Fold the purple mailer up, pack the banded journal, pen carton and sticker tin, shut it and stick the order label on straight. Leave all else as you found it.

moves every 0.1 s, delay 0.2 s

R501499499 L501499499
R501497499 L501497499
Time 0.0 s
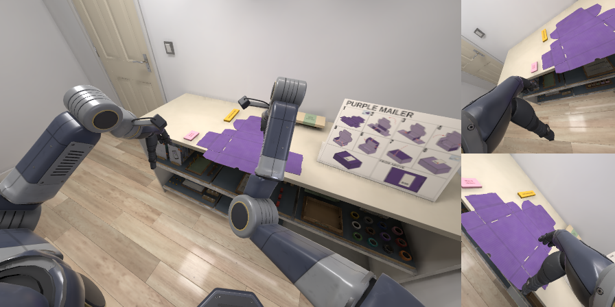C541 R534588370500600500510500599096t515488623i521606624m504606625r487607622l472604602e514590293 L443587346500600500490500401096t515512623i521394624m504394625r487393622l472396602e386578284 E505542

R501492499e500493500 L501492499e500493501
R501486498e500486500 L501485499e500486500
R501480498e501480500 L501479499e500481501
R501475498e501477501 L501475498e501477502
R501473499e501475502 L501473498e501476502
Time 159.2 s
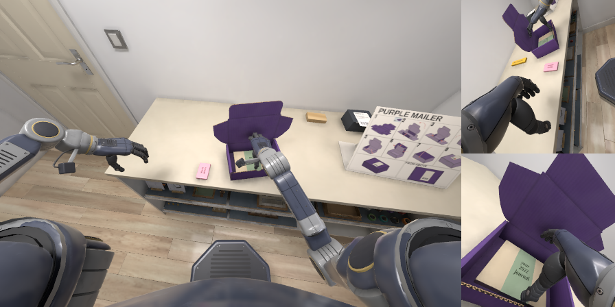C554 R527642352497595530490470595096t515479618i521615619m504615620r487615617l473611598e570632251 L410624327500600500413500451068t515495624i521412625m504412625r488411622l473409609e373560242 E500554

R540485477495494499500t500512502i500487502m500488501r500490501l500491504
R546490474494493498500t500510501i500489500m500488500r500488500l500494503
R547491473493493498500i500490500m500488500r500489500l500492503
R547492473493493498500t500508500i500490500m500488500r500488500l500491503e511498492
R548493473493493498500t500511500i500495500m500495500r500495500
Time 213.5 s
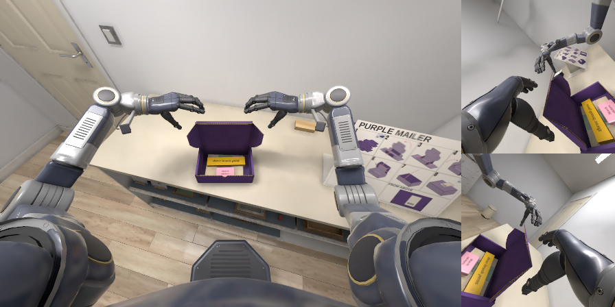C554 R528598360444580520419441508096t515487623i521607623m504607625r487608621l472603603e589610285 L463598359556580521420559490096t515513623i521393624m504392625r488392621l472395602e390591279 E500554

R484519500500501500500 L512519502500501500500
R488515498500503500500t500503501i500497502m500496501r500496501l500499501 L510515499500499500500t500498500r500504501l500503502
R491509495500505501500 L507509496500496499500t500493502i500502501m500502500
R495503494501508503500t500505501m500496500r500496500l500497502 L505503494500492498500t500496501m500504500r500505500l500504502
R495500493501510505500t501499500i500498501m500496500r500496500l500499501 L505500493501490496500t500499501m500504501r500504500l500503502e497511482
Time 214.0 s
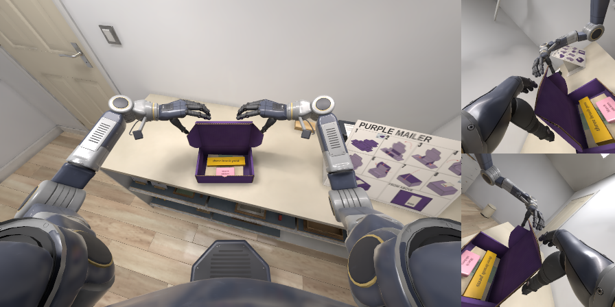C554 R521607360444580521420441510096t515487623i521606624m504607625r488607621l472603603e586614283 L469607360556580520420559491096t515513623i521394624m504393625r488393622l472395602e393596280 E500554

R495500493501511506500i500493501m500495500r500496500l500497501 L505500493501489494500t500497501i500509501m500506501r500504500e499514481
R495500494501510507500m500495500r500495500l500496502 L505501494501490493500m500506501r500504500l500504502e503517481
R495501494501507507500t501500500i500495500m500495500r500495500l500496502 L505502494502493493500t501497501m500505500r500504500l500506503e506518483
R496503493502504507500i500497499m500495500r500495500l500498501 L505502493502496492500i500504500m500504500r500504500l500502501
R497505489503499507500i500497499m500495500r500495500 L504504489503501493500i500504500m500504499r500505500l500502501
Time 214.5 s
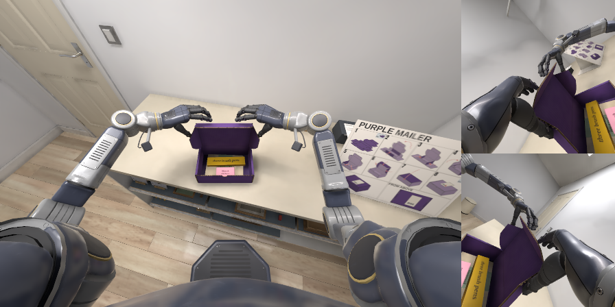C554 R518607358442575532428434523096t514487622i521598626m504599625r488600622l472599605e581622273 L471608358558575531428565478092t514509624i521403625m504400626r488400622l472400605e392603270 E500554

R498507483505492505500i500496500m500496500r500496500l500499501 L503507483505509496500i500504500m500505500r500505500l500503501
R499510479506487502500t502506502i500499501m499500500r500495500l500496502 L501509479506514499500t501499500i500503500m500505500r500504500
R500511478506484500500t502509503i500499501m500501500r500497500l500495502 L501510478506515500500t501495501m500500501r500505500l500504502
R500509483504487499500t502510503i500498500m500499500r500497500l500496502 L501508483504512500500t501492502i500503501m500499500
R500504491i500497500r500498500l500498501 L500504491502506500500
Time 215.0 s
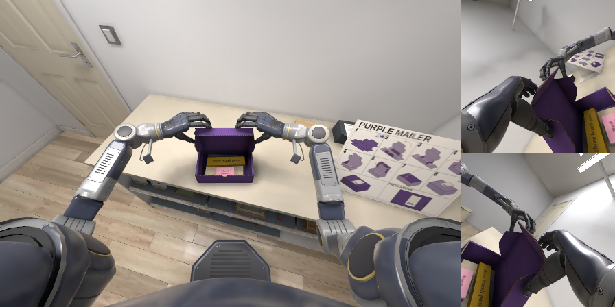C554 R516610351433567532433427513092t513486622i521593625m504593625r488593622l472596607e577627266 L473610351568567531433573488085t514508624i521408625m504407625r488407622l472406608e397611264 E500554

R500501497500498500500t502507502i500495500m500496500r500496500l500497501 Lt501492501i500504500m500502499r500503500l500503501
R500499498t501506502i500495500r500496500l500496501 Li500504500m500502500
Ri500495500m500497500
Rt501505501 Li500504500m500501500
Rt501506501i500497500r500499500l500499500 Lt500495501m500501500r500501500l500501500
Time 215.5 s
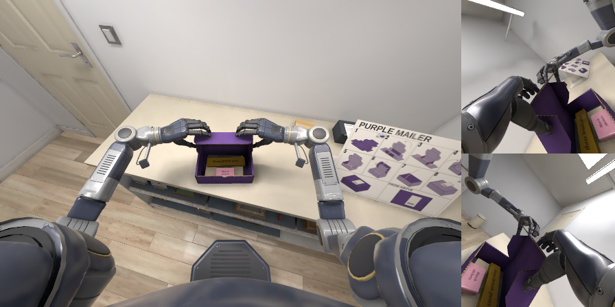C554 R516613346430566527432427502082t514493625i521591626m504590625r488587622l472589609e577627266 L473613346571566526432573499078t515503625i521411626m504408625r488412622l472410609e398613264 E500554

Ri500497500m500499500r500499500 L502500499e497496503
Ri500496500m500498500r500498500l500498500 Lm500502500r500502500l500501500e497496503
Rt501506501 Li501503500
Ri500496500m500498500r500498500 Lt500496500m500501500
Rt501506501l500499500 Ll500501500
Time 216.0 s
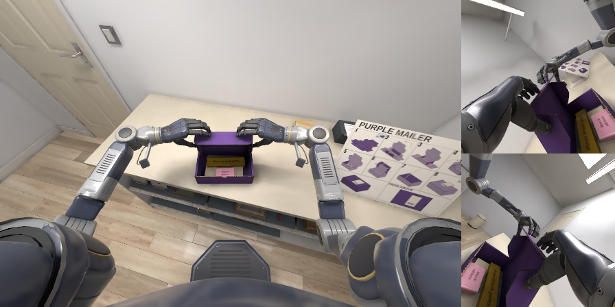C554 R516613346430566526432427502079t513495625i521589625m504588625r488585622l473587609e577627266 L473613347570566526432573498075t514501625i520412625m504409625r488414622l472412609e397611264 E500554

Rt501506501i500496500 Li500503500
Rt501506501m500499500r500499500l500499500 Lt500495500i500504500m500501500r500501500l500501500
Rt501506501 Ll500501500
Rm500499500r500499500l500499500 Lt500494500m500502500
Rm500499500r500499500 Li500504500r500502500l500502500
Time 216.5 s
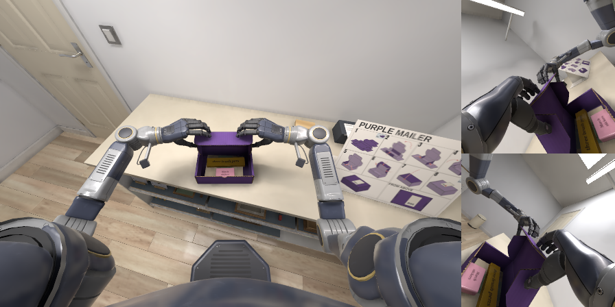C554 R516613346430566526432427502075t513496625i521587625m504586625r488584622l473585609e577627266 L473613346570566526432573498074t514501625i521413625m504410625r488415622l472413609e397612264 E500554

R500502495501498500500i501496501 L500501495501502501500t500494500m500502500
R499507487504494498500 L500506488504507502500i500505500m500502500r500503500l500502500
R499512481506491497500 L500512482506510503500m500502500
R499515480507490497500i500497500 L500515480507511503500m500502500r500503500l500502500
R500517481508490496500t501505501 L500516481508510504500t500498500i500502500m500501500r500501500l500501500
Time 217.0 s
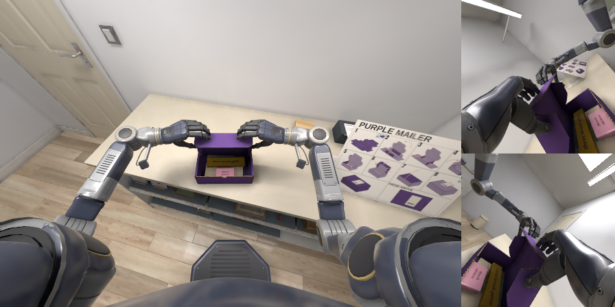C554 R516614344430567525431428497073t513497625i521586626m504585625r488582622l473584609e577627265 L473614344571566525431572503069t514498624i521415625m504413625r488417622l473416609e397612264 E500554

R500518482509491495500 L500518482509509505500t501500500i500499500m500499500r500499500l500499500
R499520483510492494500t501503500i500499500e501502493 L500520483510508506500t500501500r500498500l500498500
R499522485510492494500t500500499i500501500 L500521485511508506500t500502500i500497500m500497500r500497500l500497500
R500519489509494495500t499500500i500501500 L501518489509506505500t500503500i500496500m500497500r500496500l500499500e499500496
R500511495505497497500t500501500 L501510495504503503500i500497500r500497500l500499500e498498499
